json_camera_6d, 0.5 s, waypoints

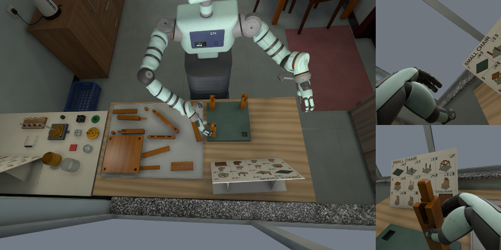R 147 24 1154, 88 20 43, -3 93 -36, 26, tips 12 20 104, 17 58 105, 4 59 105. L 532 -88 878, 34 68 65, -7 -67 74, 47, tips 13 -9 104, 18 -69 105, 3 -69 105. Base. Camera 2007, -12 -37 -92
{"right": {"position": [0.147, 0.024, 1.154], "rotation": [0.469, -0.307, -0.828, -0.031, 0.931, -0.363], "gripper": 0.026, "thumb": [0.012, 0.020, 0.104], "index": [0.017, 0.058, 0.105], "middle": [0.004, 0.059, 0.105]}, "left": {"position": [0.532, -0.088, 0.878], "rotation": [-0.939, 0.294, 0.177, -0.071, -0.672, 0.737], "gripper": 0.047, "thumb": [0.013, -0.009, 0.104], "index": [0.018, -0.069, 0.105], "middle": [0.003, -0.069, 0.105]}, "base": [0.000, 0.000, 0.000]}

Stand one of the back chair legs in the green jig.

{"right": {"position": [0.148, 0.028, 1.165], "rotation": [0.470, -0.302, -0.830, -0.039, 0.932, -0.361], "gripper": 0.011, "thumb": [0.016, 0.050, 0.092], "index": [0.017, 0.036, 0.097], "middle": [0.004, 0.048, 0.101]}, "left": {"position": [0.532, -0.088, 0.878], "rotation": [-0.939, 0.294, 0.176, -0.072, -0.672, 0.737], "gripper": 0.048, "thumb": [0.013, -0.009, 0.104], "index": [0.018, -0.069, 0.105], "middle": [0.003, -0.069, 0.105]}, "base": [0.000, 0.000, 0.000]}
